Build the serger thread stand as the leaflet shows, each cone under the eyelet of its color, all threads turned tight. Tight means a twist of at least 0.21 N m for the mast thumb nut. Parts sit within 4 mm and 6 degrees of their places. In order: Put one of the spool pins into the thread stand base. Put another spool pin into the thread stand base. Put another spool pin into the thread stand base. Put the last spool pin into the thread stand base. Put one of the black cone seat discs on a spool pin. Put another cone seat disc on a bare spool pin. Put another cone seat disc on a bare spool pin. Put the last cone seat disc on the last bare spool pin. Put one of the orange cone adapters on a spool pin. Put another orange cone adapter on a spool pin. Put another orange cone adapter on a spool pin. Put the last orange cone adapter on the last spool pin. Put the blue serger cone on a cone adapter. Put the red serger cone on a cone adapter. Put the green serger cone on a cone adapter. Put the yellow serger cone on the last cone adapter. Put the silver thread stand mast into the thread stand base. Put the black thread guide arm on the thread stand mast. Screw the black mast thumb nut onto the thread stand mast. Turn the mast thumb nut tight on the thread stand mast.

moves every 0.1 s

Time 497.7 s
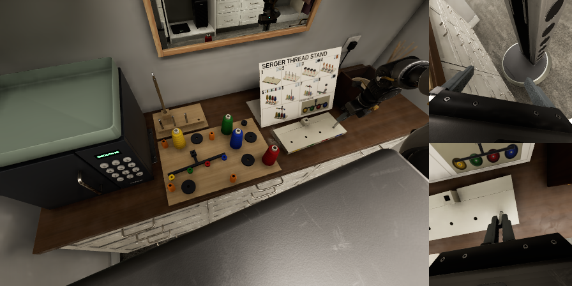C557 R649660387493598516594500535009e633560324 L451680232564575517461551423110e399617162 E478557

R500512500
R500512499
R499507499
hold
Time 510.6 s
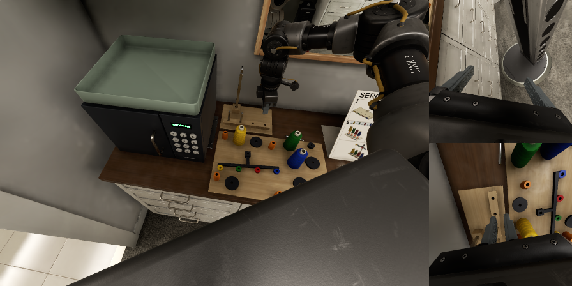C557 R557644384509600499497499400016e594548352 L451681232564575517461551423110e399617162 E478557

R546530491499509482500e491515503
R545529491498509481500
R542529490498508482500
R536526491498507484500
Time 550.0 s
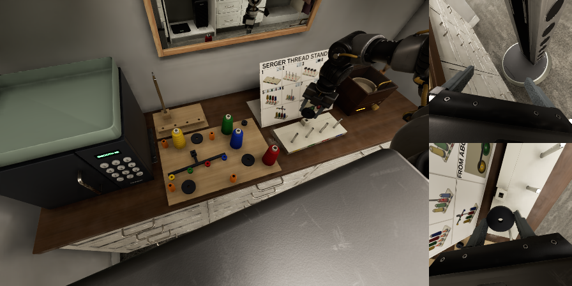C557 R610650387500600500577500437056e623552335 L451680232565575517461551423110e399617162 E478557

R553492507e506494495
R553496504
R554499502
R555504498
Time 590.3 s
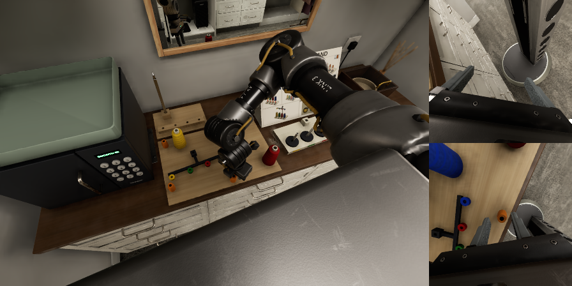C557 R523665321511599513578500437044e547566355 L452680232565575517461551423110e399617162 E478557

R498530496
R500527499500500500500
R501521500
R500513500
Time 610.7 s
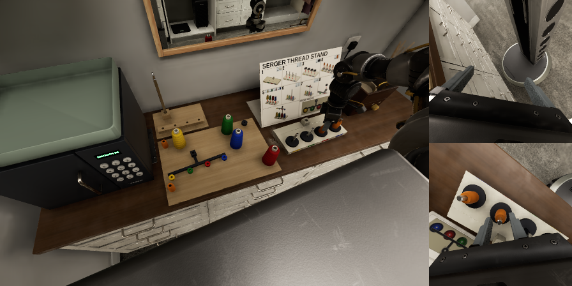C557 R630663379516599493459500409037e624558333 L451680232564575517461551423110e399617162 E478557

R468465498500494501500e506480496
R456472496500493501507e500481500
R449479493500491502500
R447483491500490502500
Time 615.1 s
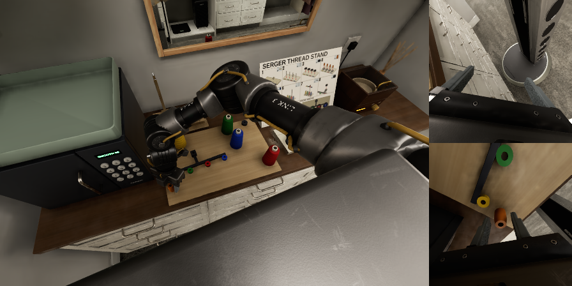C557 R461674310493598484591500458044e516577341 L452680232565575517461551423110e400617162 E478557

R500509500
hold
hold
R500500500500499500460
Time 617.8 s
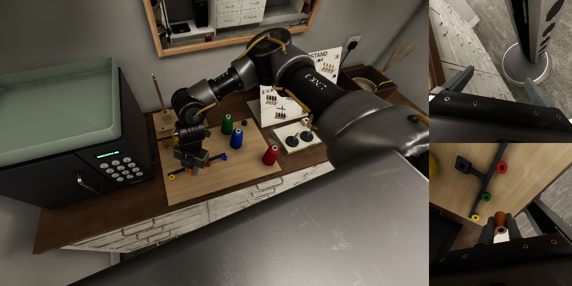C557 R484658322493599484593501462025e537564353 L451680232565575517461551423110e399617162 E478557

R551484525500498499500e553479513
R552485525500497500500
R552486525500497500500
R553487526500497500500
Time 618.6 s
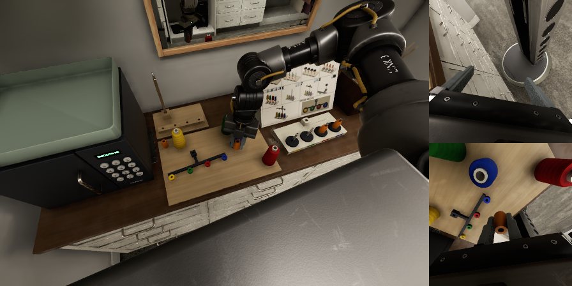C557 R527647343494599484595500469025e582550355 L452680232565575517461551423110e400617162 E478557

R552490526500497500500e547487486
R553492525500498500500e546489484
R555495524500498500500
R556497523500497499500
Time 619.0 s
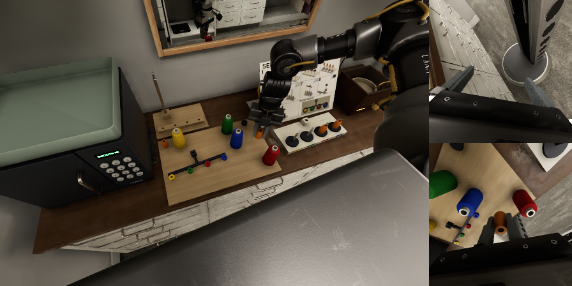C557 R546644352495598483596501472025e601546349 L451680232565575517461551423110e399617162 E478557

R555499521500497499500
R555502520500497500500
R556504519500497500500
R556505518501497499500e526500483
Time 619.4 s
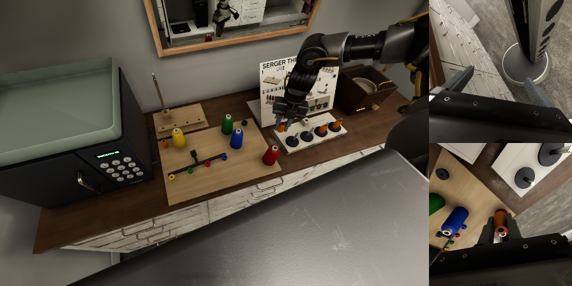C557 R572645361495598483597501477025e615546341 L451680232565575517461551423110e399617162 E478557

R556506517501497499500e520499485
R556507516
R556509515500497500500
R556510514500497500500e513510489
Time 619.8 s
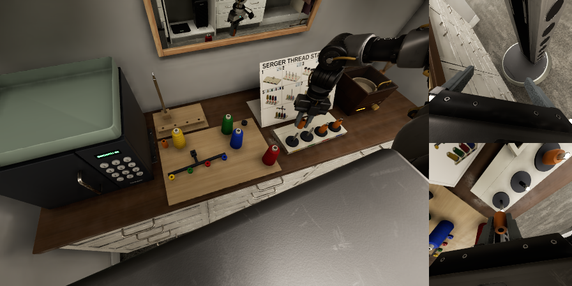C557 R592647367496598483598500480025e623547335 L451680232565575517461551423110e399617162 E478557

R553511513500497499500
R546511511501498499500
R531508507501498499500
R515503503
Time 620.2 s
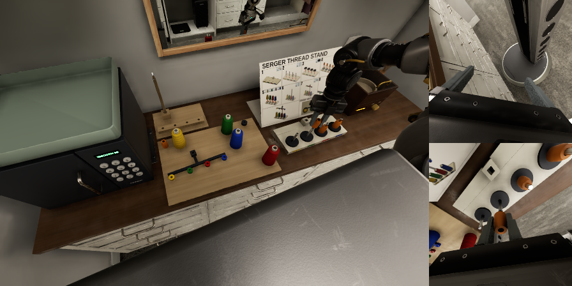C557 R611651371497598483599500483025e625550332 L451680232564575517461551423110e399617162 E478557

hold
hold
hold
hold
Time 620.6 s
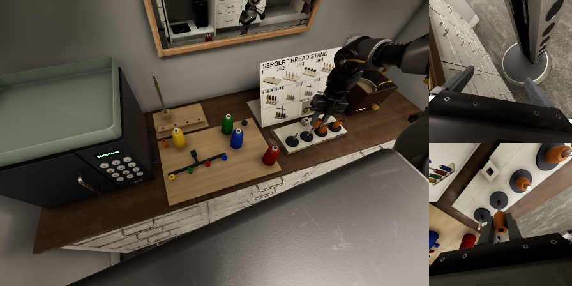C557 R612651371498599483599500484025e626550333 L452680232565575517461551423110e400617162 E478557

hold
R499507500
R499514500
R499516500
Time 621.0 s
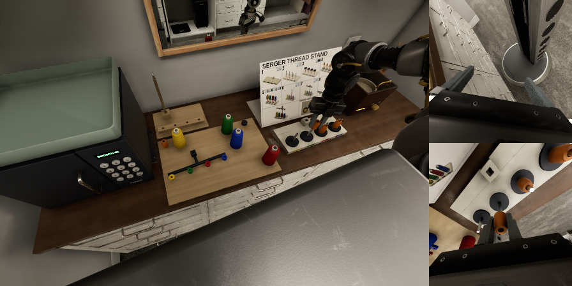C557 R611655371498599483599500484025e625551333 L451680232564575517461551423110e399617162 E478557

R500512500e499510501
R500507500
hold
hold
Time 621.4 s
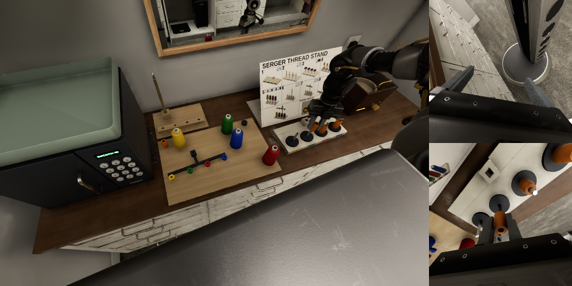C557 R611658371497599483599500484025e624554334 L451680232564575517461551423110e399617162 E478557

hold
hold
R500509500
R500520500
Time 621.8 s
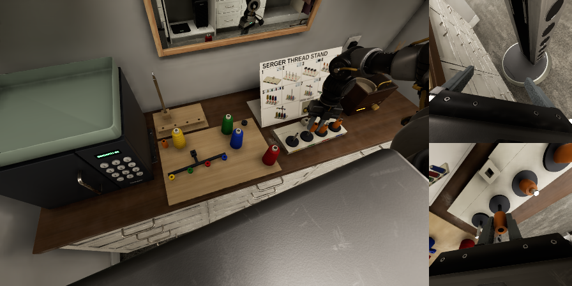C557 R611660371497599483599500484025e624554334 L452680232565575517461551423110e399617162 E478557

R500527500
R500526500
R500521500
R500514500
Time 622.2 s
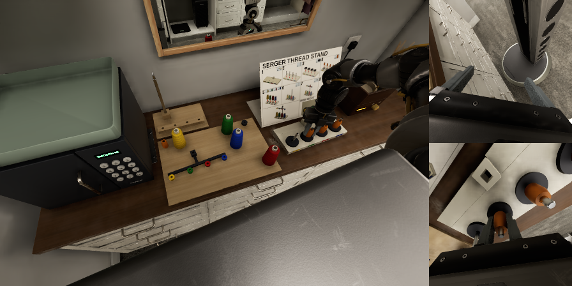C557 R611670371497598483599500484025e621560336 L451680232564575517461551423110e399617162 E478557

R500507500
hold
hold
hold
R500501500500500500512
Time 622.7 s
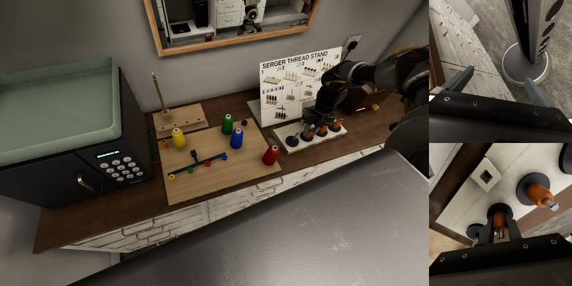C557 R611670372497599483599500484025e620561337 L452680232565575517461551423110e399617162 E478557

hold
hold
hold
hold
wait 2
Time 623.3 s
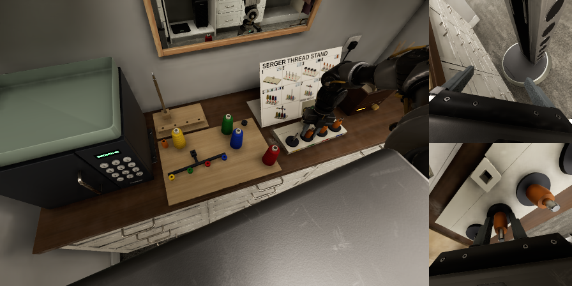C557 R611671371497599483599500484037e620561336 L451680232564575517461551423110e399617162 E478557

R500486500
R499472500
R494461500500501500500
R487459499500503500500
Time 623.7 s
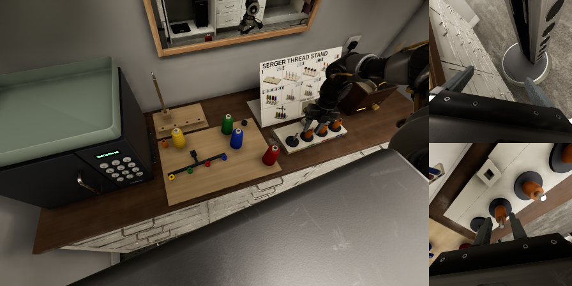C557 R610661371497599484599500483037e623556334 L451680232564575517461551423110e399617162 E478557

R472463499499507500500
R458470500499509500507
R449477500499510500500e489489510
R446483500499511500500
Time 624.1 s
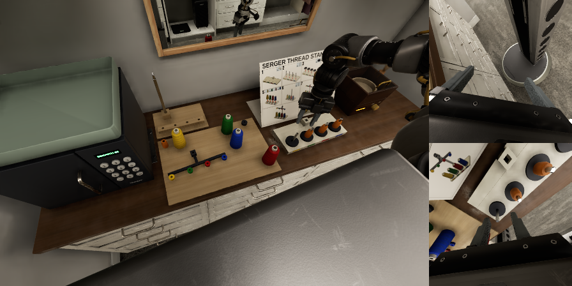C557 R596648371496599484596500472044e623551335 L451680232564575517461551423110e399617162 E478557

R445487499500511500500
R445489498500511500500
R444490498500511501500
R443491498500512501500
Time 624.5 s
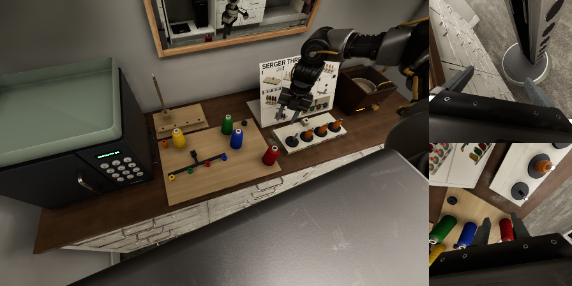C557 R576644371494599485591500459044e615550341 L451680232565575517461551423110e400617162 E478557

R443493498499512501500e472498517
R444494498499512500500
R444494498500512500500
R443494497500512500500
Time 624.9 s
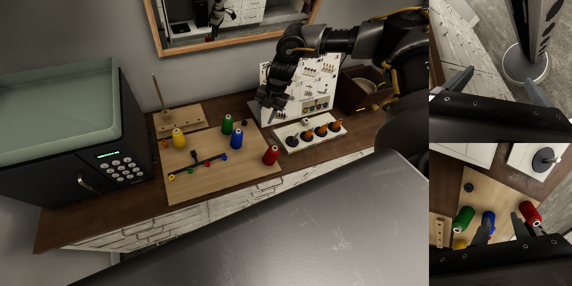C557 R550641370491599486582500442044e603550348 L452680232564575517461551423110e400617162 E478557

R444495496500512501500
R444496495500512501500
R443496495500512500500e459500512
R443496495500512500500
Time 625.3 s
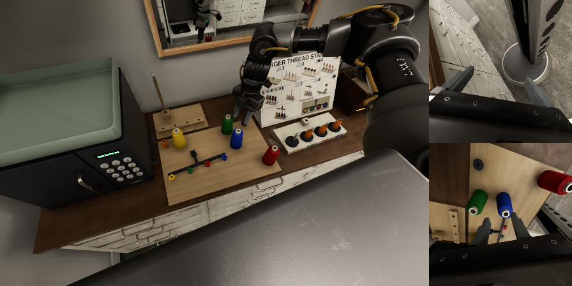C557 R526639368488599488571500429044e587551354 L451680232564575517461551423110e399617162 E478557

R444496494500512500500
R443496493500512501500
R444496494500512501500
R444497494500513500500
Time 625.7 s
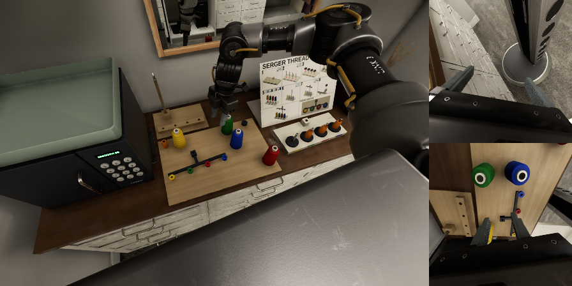C557 R504638366486598490558500418044e569552357 L452680232564575517461551423110e400617162 E478557

R444499494500513500500
R443501494500513500500e450502497
R443503495501513500500
R444505495501513500500
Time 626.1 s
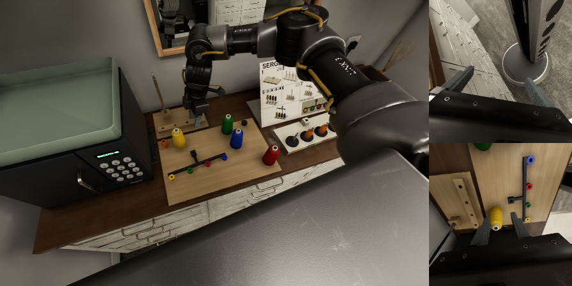C557 R480638364485599493541500409044e548553356 L452680232564575517461551423110e399617162 E478557

R445510495500513501500
R446515496500513501500
R450522498501512500500
R456529498501511500500
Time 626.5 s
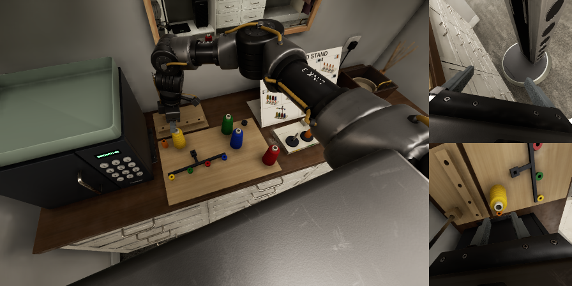C557 R458643362484599495524499403044e526559350 L451680232564575517461551423110e399617162 E478557

R466532499501509500500
R478529500501507501500
R490519500
R498507501
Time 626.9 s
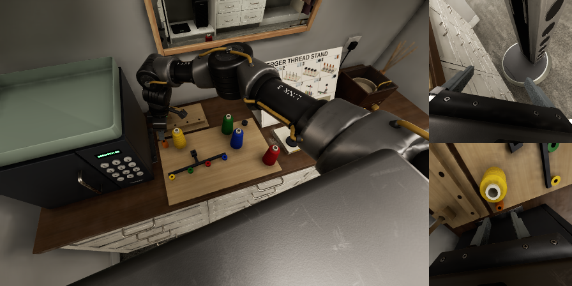C557 R448654361483598498514500401044e514566343 L452680232565575517461551423110e400617162 E478557

R501501501
R501500501500500500500
hold
hold
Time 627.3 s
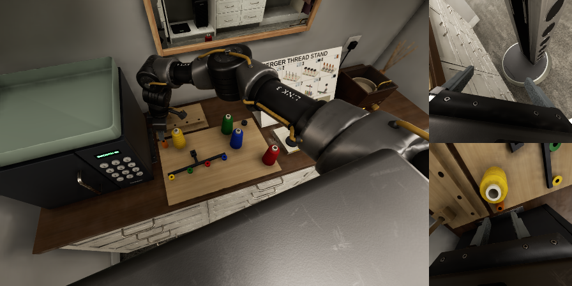C557 R448655362483598498514500401044e513567342 L451680232564575517461551423110e399617162 E478557

R497511500500501500500
R496523500500503500500
R496532499500503500500
R497534500500502500500
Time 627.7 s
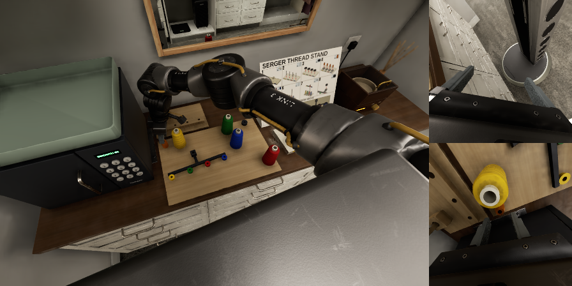C557 R446662362483598498511500401044e510572339 L451680232564575517461551423110e399617162 E478557

R498532500
R500526500
R500520500
R501516500
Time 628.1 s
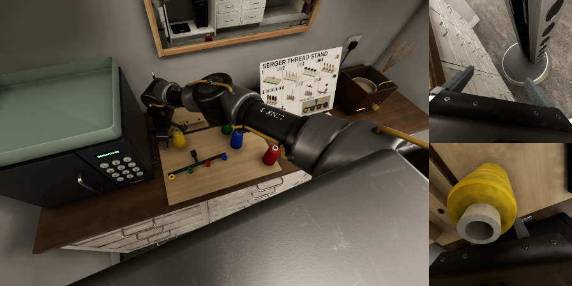C557 R446674361483598498510499401044e505579332 L452680232565575517461551423110e400617162 E478557

hold
R500503500
hold
R500500500500501500460
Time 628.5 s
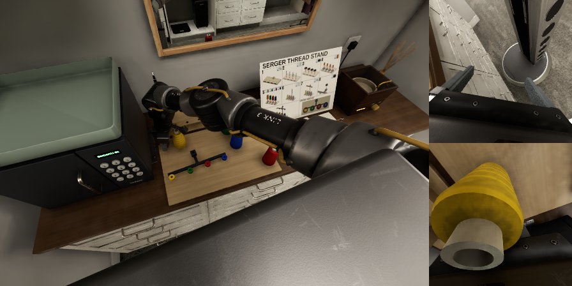C557 R446676362483598498510500401044e503581330 L452680232565575517461551423110e400617162 E478557

R500500500500501500460
R500500500500500500460
R500500500500500500465
hold
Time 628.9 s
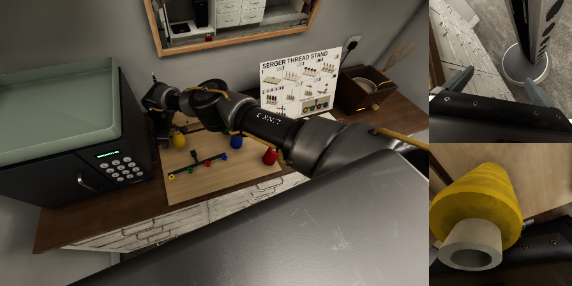C557 R446676362483598498510500400025e503581330 L452680232565575517461551423110e399617162 E478557

hold
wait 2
R501485500500499500500
R502469500500498500500
R505453500500497500500e525467530
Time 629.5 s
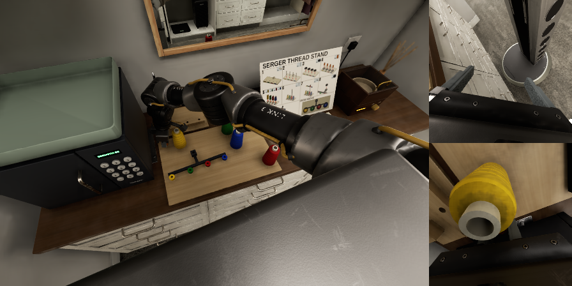C557 R446672362483598498510500401025e507577335 L452680232565574517461551423110e400617162 E478557

R509446498500495500500e527462529
R517443498500494500500e531461530
R525447497499493500500
R537455497499491500500
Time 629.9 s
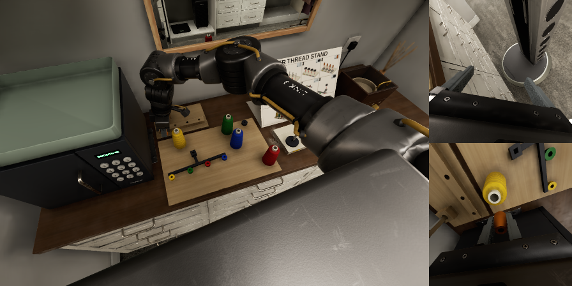C557 R452649361483598498518501402025e520562347 L452680232565575517461551423110e400617162 E478557

R546465497499489500500
R554477497499488500500e555478520
R558487497499487499500e554478515
R561493497499487499500e556485512
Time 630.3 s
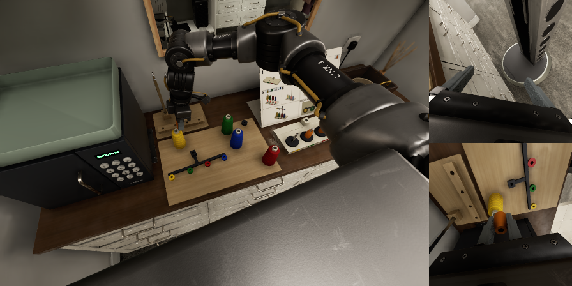C557 R472638360483598495534501406025e542553355 L451680232565575517461551423110e399617162 E478557

R562497498499487499500e557492508
R561498499499486500500e557494505
R561500500499486500500e555494502
R562499501499486500500
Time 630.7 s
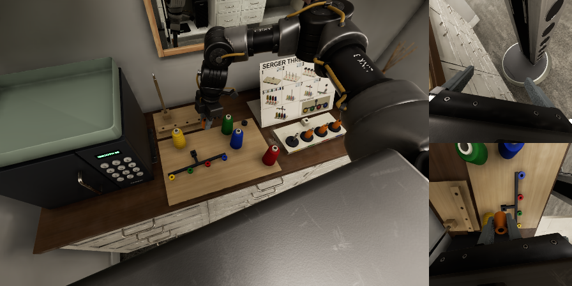C557 R497637360485598492551501414025e565550357 L452680232565575517461551423110e400617162 E478557

R561497502499486499500
R560498503500486499500
R560501503500485499500
R560504502500485500500
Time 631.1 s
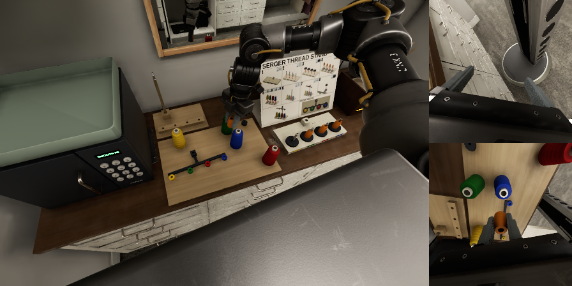C557 R522637361487599489567500426025e586549354 L452680232565575517461551423110e400617162 E478557

R560506503500485500500
R560509503500485500500e542498483
R559510503500485500500e537497482
R559511503500485499500
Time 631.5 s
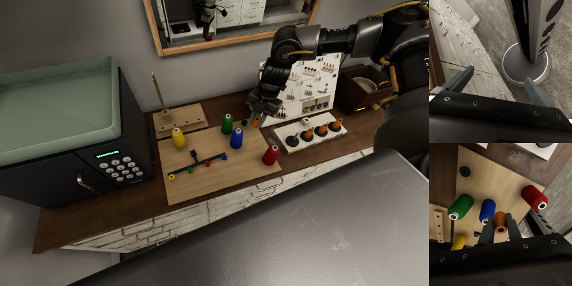C557 R546640362489598486582501442024e604548347 L451680232564575517461551423110e399617162 E478557

R558512503500484499500
R559514503500484499500
R558514503500484500500
R558515503500484500500
